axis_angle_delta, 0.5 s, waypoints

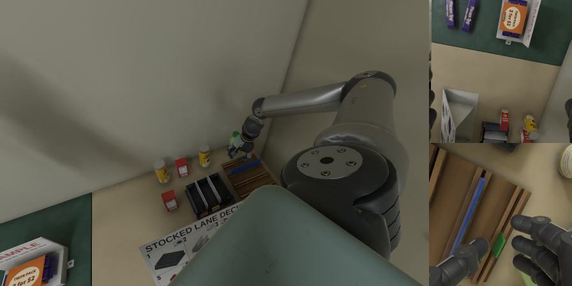R 409 -529 108, 20 3 -98, 97 14 20, 22, tips 0 -21 145, 23 19 146, 0 19 147, -23 19 147. L 541 241 517, 0 0 -100, 97 -26 0, 126, tips 0 76 145, 23 -74 147, 0 -74 147, -23 -74 147. Base. Head -46 47. Camera 110 -59 798, 47 -48 -74, -72 -70 0

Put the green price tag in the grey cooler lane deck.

right position: 1.4 -4.5 -3.8; rotation: -0.01 0.00 -1.00 29.5; gripper: 2.2; thumb: 0.0 -0.1 0.0; index: 0.0 0.0 0.0; middle: 0.0 0.0 0.0; ring: 0.0 0.0 0.0
left position: 0.0 0.0 0.0
base: 0.0 0.0 0.0
